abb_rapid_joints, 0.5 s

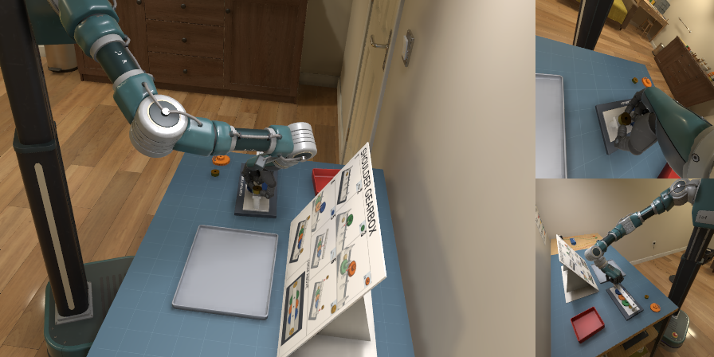R joints 28 51 -37 70 93 -92 -113, 434 -328 63, 0 0 -100, -42 91 0, 12, tips 17 26 107, 18 64 108, 6 44 74, -10 40 66, -22 39 59. Torso joints 826. Base. Camera 85 -1275 801, 30 77 -57, 94 -32 7
MoveAbsJ [28.2,51.3,-36.6,70.2,93.2,-91.7,-113.0], vmax, fine, tool0;
g_MoveTo 12.3;
Set_thumb [17.1,26.4,106.9];
Set_index [17.7,63.7,108.4];
Set_middle [6.4,43.8,74.1];
Set_ring [-10.1,40.4,66.0];
Set_little [-21.6,39.3,59.4];
Set_torso [826.1];
Set_base [0.0,0.0,0.0];

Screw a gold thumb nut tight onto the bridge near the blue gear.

MoveAbsJ [23.1,53.7,-32.5,73.5,95.8,-84.5,-103.6], vmax, fine, tool0;
g_MoveTo 0.0;
Set_thumb [18.5,37.2,103.0];
Set_index [19.7,54.3,103.4];
Set_middle [6.5,43.9,68.4];
Set_ring [-10.0,40.4,60.4];
Set_little [-20.1,39.3,55.1];
